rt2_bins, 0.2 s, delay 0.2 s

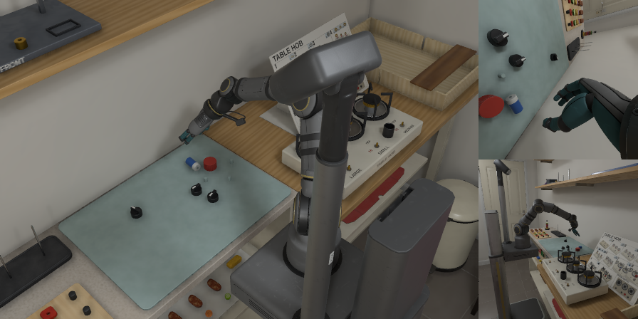R 574 -71 151, 55 -14 -83, 10 99 -10, 38, tips 13 14 105, 18 65 105, 3 64 105. Base. Camera -404 714 1159, 53 -53 -66, -72 -69 -3

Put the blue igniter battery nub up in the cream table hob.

0 128 128 114 128 128 128 137 128 128 128 128 128 128 128 128 128 128 128 128
